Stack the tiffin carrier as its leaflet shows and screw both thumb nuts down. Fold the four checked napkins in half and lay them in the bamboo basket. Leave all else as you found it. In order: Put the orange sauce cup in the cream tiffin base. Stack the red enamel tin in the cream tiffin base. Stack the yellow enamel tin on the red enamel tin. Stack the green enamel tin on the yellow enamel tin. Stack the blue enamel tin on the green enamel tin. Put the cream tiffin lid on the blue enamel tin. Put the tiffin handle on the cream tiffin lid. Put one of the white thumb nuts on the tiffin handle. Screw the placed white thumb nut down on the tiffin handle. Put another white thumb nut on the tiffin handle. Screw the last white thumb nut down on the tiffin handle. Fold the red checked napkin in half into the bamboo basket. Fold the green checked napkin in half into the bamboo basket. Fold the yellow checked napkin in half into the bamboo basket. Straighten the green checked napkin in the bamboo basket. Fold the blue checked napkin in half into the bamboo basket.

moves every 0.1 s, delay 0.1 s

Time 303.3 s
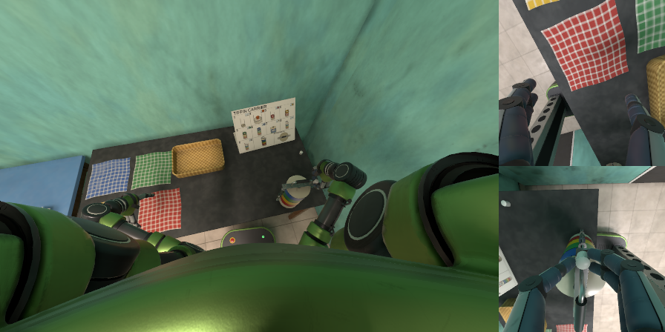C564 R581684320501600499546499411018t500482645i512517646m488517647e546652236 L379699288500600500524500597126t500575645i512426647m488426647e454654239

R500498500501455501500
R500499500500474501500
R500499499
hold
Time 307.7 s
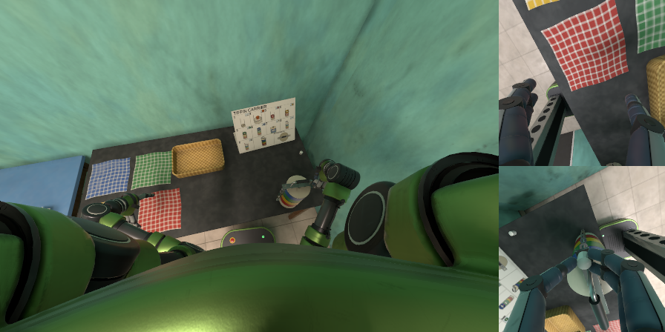C564 R582684320500600500492500400015t500485645i512517646m488516647e544650228 L379699288500600500524500597126t500575645i512426647m488426647e453654238

R499500499500458500500
R499500499500443500500
R499499500500436500500
R499499500501435500500
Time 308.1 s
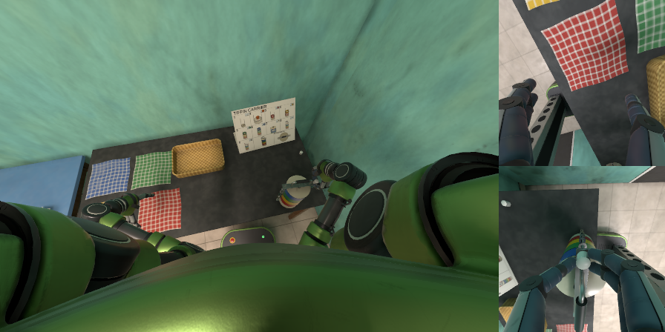C564 R581684320501600499545499411016t500484645i512517646m488516647e545652235 L379699288500600500524500597126t500575645i512426647m488426647e454654239

R500499500501445501500i500499500
R500499499500465501500
R500499499500483501500
hold
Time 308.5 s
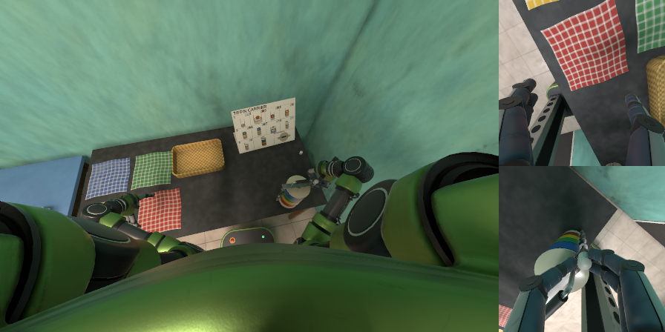C564 R581684320500600500581500442016t500484645i512517647m488517647e548653241 L379699288500600500524500597126t500575645i512426647m488426647e453654238

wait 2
Rt500501501i500499500
Rt500503501i500499500
Rt500503501i500500499
Rt500505500i500500499
Rt500503498i500496499m500496499
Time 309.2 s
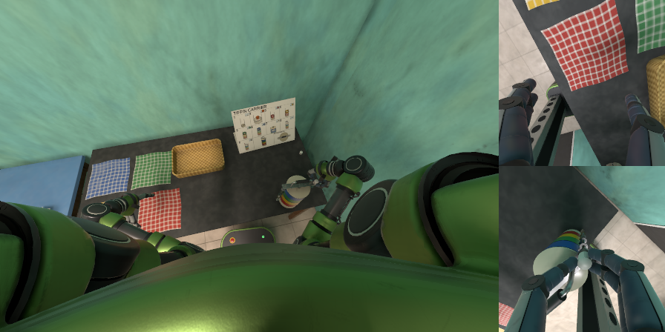C564 R581684320500600500582500443013t500487645i512517646m488516647e549653242 L379699288500600500524500597126t500575645i512426647m488426647e453654238

R501500499t500507496i500492498m500492497
Rt500511494i500488497m500489496
Ri500490497
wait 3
R501499499500506500500
R501499500500514500500
R501499500500526500500
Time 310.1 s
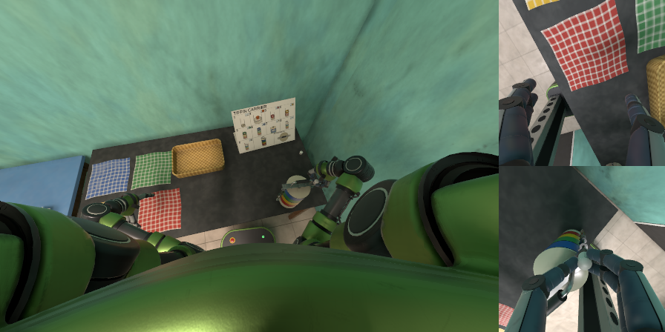C564 R581684320500600500579500438010t500488645i512515646m488515646e548653241 L379699288500600500524500597126t500575645i512426647m488426647e453654238

R501499500500536500500
R501499500500543500500
R501499499501546500500
R502499499501547500500
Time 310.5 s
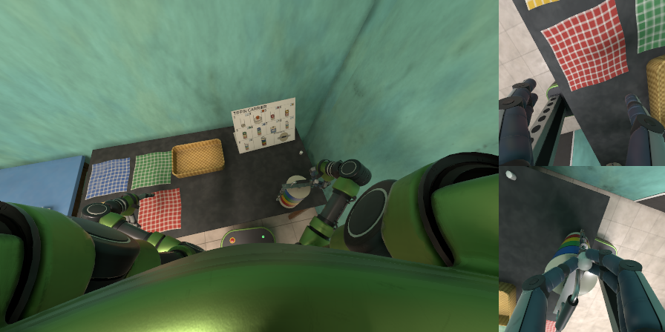C564 R581684320500600499545499411009t500488644i512513646m488515646e545652235 L379699288500600500524500597126t500575645i512426647m488426647e453654238

R501499499501546500500
R499500499500489500500i500496498m500489496
hold
Ri500498499m500487495
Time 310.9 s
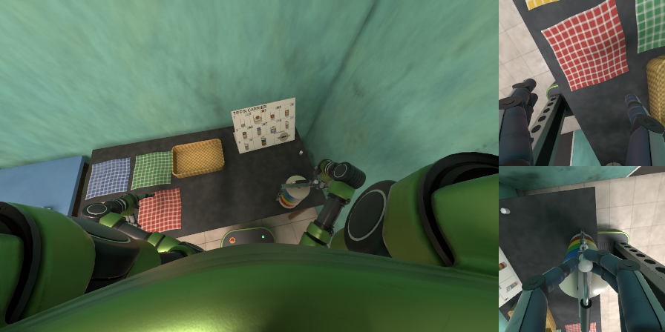C564 R582684320500600498533499406009t500489644i512512645m488516646e545652234 L379699289500600500524500597126t500575645i512426647m488426647e453654239

R500500501
hold
hold
hold
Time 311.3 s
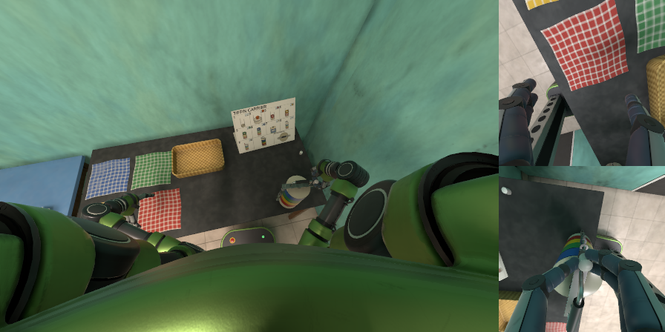C564 R581684320500600499542499409009t500489644i512513645m488516646e545652235 L379699288500600500524500597126t500575645i512426647m488426647e453654238

Rt500506498i500497499m500492498
Rt500501500i500499500m500498500
Rt500499500i500501500m500501500
Rt500498500i500502500m500502500
Rt500497500i500503500m500503500
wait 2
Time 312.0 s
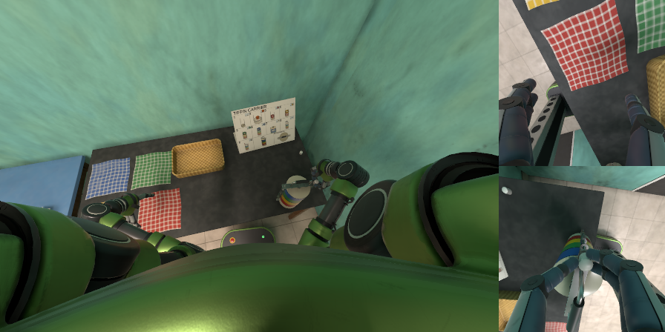C564 R581684320500600499542499409016t500485644i512516646m488519647e545652235 L379699288500600500524500597126t500575645i512426647m488426647e453654238

Ri500501500
Rm500498499
Ri500501499
hold
Rm500499500
hold
Ri500499500
hold
R500499499500498500500
R500499498500495500500
R500499498501491500500
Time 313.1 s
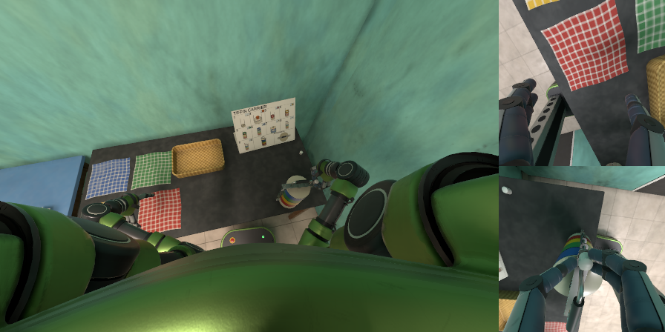C564 R581684320500600499543499410016t500485644i512517645m488518646e545652235 L379699288500600500524500597126t500575645i512426647m488426647e453654238

R501499497501487500500i500499500
R501499497501484500500
R500499497500482500500
R500499498500482500500
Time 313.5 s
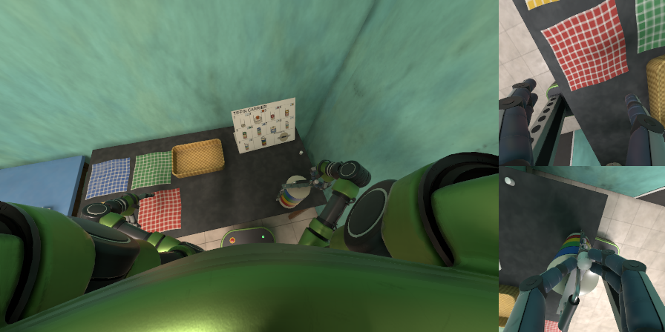C564 R581684320500600500555500417016t500485644i512517645m488518646e545652237 L379699288500600500524500597126t500575645i512426647m488426647e453654238

R500500498500481500500
R500500498500482501500t500501499
R500500498500482500500
R500499499500484500500
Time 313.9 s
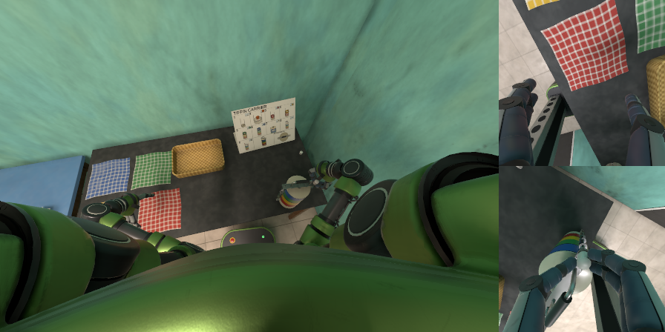C564 R581684319500600500571500430016t500485644i512517645m488518646e547653239 L379699288500600500524500597126t500575645i512426647m488426647e453654238

R500500499500487500500
R500500499500491501500
hold
hold
